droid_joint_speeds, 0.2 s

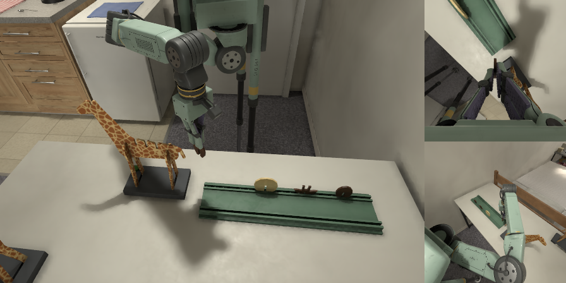R joints 85 111 -72 116 -63 96 -2, 598 -145 221, 0 1 -100, 60 -80 0, 5. Torso joints 616. Base. Camera 1120 -151 704, -72 6 -69, 13 99 -5

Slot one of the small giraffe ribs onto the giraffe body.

[0.20, 0.03, 0.16, -0.28, 0.09, 0.28, 0.33, 1.00, 0.001, 0.000, 0.000, 0.00]
